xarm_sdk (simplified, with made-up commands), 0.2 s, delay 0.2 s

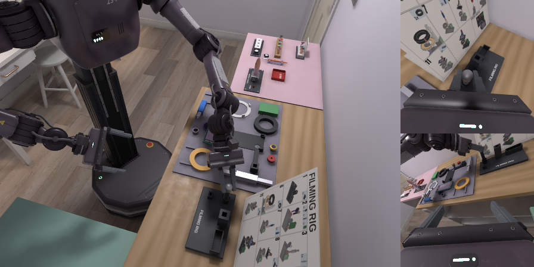R 380 -165 137, 50 71 -50, 60 -70 -39, 110. L 695 8 98, 63 -42 -66, -54 -84 3, 23. Base. Camera 911 -360 833, -45 48 -75, 70 71 3
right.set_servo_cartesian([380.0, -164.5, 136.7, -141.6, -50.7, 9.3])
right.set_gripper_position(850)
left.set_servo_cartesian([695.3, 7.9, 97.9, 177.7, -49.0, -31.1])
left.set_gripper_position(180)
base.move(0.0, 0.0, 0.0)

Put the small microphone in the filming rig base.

right.set_servo_cartesian([380.5, -164.6, 136.3, -141.7, -50.7, 9.4])
left.set_servo_cartesian([696.0, 8.1, 96.8, 177.9, -48.9, -31.2])
left.set_gripper_position(311)
